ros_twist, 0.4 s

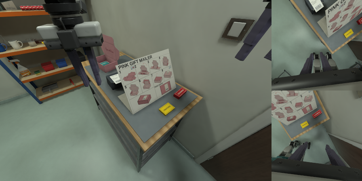R 439 -359 402, 0 0 -100, 0 -100 0, 80. L 426 149 316, -2 -3 -100, 13 -99 3, 30. Base. Head 0 42. Camera 153 1 520, 74 0 -67, 0 -100 0

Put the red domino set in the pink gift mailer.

right_twist: {linear: {x: 0.000, y: 0.000, z: 0.000}, angular: {x: 0.00, y: 0.00, z: 0.00}}
right_gripper: {position: 0.080}
left_twist: {linear: {x: 0.052, y: -0.194, z: -0.127}, angular: {x: -0.31, y: 0.16, z: 1.19}}
left_gripper: {position: 0.086}
cmd_vel: {linear: {x: 0.000, y: 0.000}, angular: {z: 0.000}}
head: {pan: 0.00, tilt: 0.00}
